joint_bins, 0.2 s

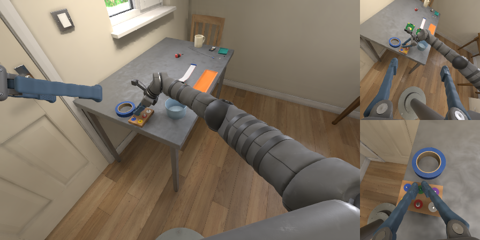R joints 68 0 -66 34 -113 67 -67, 731 72 40, 20 57 -80, 94 -34 0, 9. L joints 75 55 -29 144 -128 112 25, 405 148 421, 58 -47 -66, -45 -87 22, 124. Camera 97 -18 625, 65 -16 -74, -23 -97 0

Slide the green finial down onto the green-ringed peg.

128 128 128 129 128 128 128 48 128 128 128 128 128 128 128 255
